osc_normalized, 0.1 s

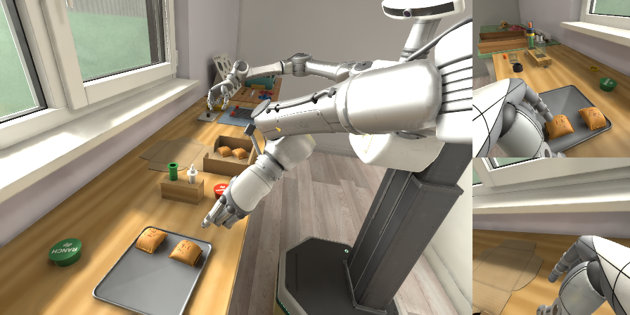R 684 -225 128, -20 68 -71, 98 10 -18, 23, tips 14 24 134, 16 78 136, 7 47 80, -11 44 71. L 508 428 97, 55 -11 -83, -18 -98 1, 32, tips 13 -18 134, 16 -84 135, 7 -47 80, -11 -44 71. Base. Camera 400 825 468, 15 -86 -48, -98 -21 7

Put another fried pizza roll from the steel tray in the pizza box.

[-0.001, 0.002, 0.001, 0.000, 0.000, 0.000, 0.57, 0.000, 0.000, 0.000, 0.000, 0.000, 0.000, 0.000, 0.000, 0.000, 0.000, 0.000, 0.000, -0.007, 0.104, 0.004, -0.016, -0.031, 0.030, 0.39, 0.000, 0.000, 0.000, 0.000, 0.000, 0.000, 0.000, 0.000, 0.000, 0.000, 0.000, 0.000, 0.000, 0.000, 0.000]
